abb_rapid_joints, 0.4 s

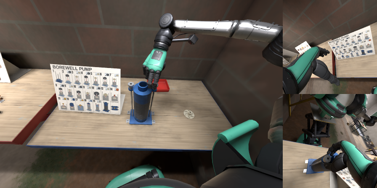R joints 127 54 -119 96 143 -91 -99, 411 -207 1038, -2 -1 -100, -70 72 1, 30, tips 15 24 125, 23 69 125, 6 70 126, -10 43 59, -22 40 52. L joints 92 62 -40 120 80 -109 47, 426 247 1210, 0 0 -100, -100 0 0, 96, tips 15 12 123, 21 -106 124, 4 -106 125, -13 -107 122, -28 -104 102. Torso joints 253. Base. Head -20 40. Camera 130 -29 1307, 64 -26 -72, -34 -94 4
T_ROB_R: MoveAbsJ [126.5,54.0,-119.0,95.8,143.5,-90.9,-98.8], vmax, fine, tool0;
T_ROB_R: g_MoveTo 30.4;
T_ROB_R: Set_thumb [15.5,24.1,124.6];
T_ROB_R: Set_index [23.3,69.1,125.4];
T_ROB_R: Set_middle [5.9,69.9,126.0];
T_ROB_R: Set_ring [-10.3,42.6,58.7];
T_ROB_R: Set_little [-22.3,40.4,52.4];
T_ROB_L: MoveAbsJ [92.1,62.3,-39.5,119.6,79.6,-109.2,47.3], vmax, fine, tool0;
T_ROB_L: g_MoveTo 96.0;
T_ROB_L: Set_thumb [15.1,12.0,123.1];
T_ROB_L: Set_index [21.1,-105.7,124.2];
T_ROB_L: Set_middle [4.0,-106.2,125.3];
T_ROB_L: Set_ring [-12.5,-106.9,121.5];
T_ROB_L: Set_little [-28.1,-104.4,102.2];
Set_torso [253.1];
Set_base [0.0,0.0,0.0];
Set_head [-20.0,40.1];

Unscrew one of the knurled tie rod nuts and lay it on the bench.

T_ROB_R: MoveAbsJ [134.3,73.6,-121.6,115.1,128.3,-64.4,-48.2], vmax, fine, tool0;
T_ROB_R: g_MoveTo 30.8;
T_ROB_R: Set_thumb [15.6,23.9,124.6];
T_ROB_R: Set_index [22.6,69.6,125.4];
T_ROB_R: Set_middle [5.9,69.8,125.0];
T_ROB_R: Set_ring [-10.3,40.6,64.7];
T_ROB_R: Set_little [-21.3,39.4,58.4];
T_ROB_L: MoveAbsJ [92.0,62.4,-39.5,119.6,79.5,-109.1,47.2], vmax, fine, tool0;
Set_base [0.1,0.0,0.0];
